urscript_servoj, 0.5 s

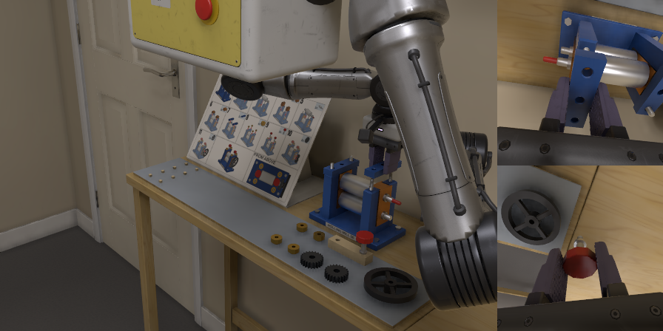R joints -14 33 -21 123 25 -96 4, 273 -261 138, 0 1 -100, 50 -87 0, 34. L joints 39 11 -72 94 41 -96 72, 405 -29 177, 0 0 -100, 0 100 0, 26. Torso joints 624. Base. Camera -568 -680 668, 61 68 -40, 75 -67 1
servoj([-0.2403, 0.5825, -0.3592, 2.1538, 0.4348, -1.6686, 0.0649]) # right
rq_move(162) # right
servoj([0.6849, 0.1870, -1.2574, 1.6344, 0.7081, -1.6767, 1.2507]) # left
rq_move(185) # left
set_torso([0.624])
set_base([0.000, 0.000, 0.0000])

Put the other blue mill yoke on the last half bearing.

rq_move(255) # right
servoj([0.6642, 0.1820, -1.2706, 1.5826, 0.6848, -1.6261, 1.2290]) # left
rq_move(255) # left
set_base([0.000, 0.000, 0.0001])
